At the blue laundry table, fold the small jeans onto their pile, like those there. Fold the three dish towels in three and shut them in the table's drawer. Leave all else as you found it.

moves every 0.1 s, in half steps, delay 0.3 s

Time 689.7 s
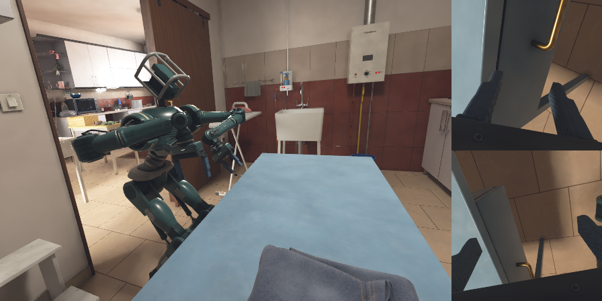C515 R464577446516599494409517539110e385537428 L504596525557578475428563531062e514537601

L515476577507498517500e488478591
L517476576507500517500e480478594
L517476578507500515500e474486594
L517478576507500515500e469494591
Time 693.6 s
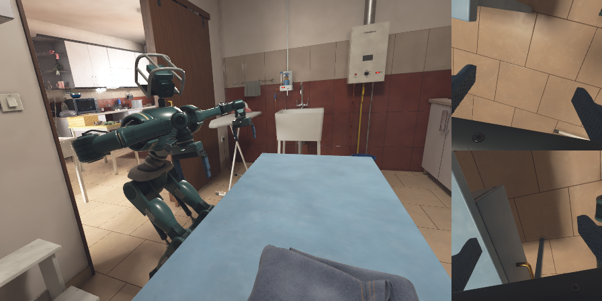C515 R464577446516599494409517539110e385537428 L522577595516598493409518539110e488533668

done
